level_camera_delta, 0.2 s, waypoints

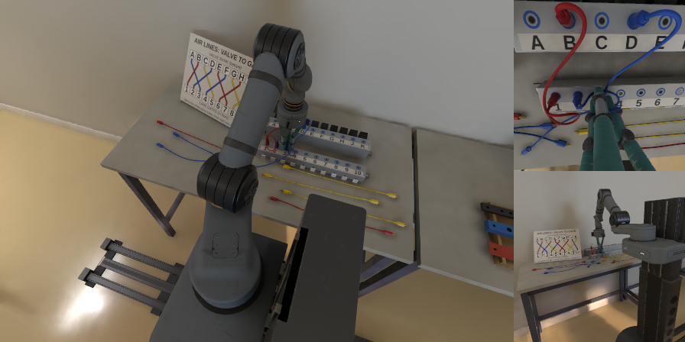R 117 742 643, 0 100 -1, 92 0 40, 12. Base. Camera 800, 0 82 57, 100 0 0

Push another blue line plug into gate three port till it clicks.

R500498501500500500488
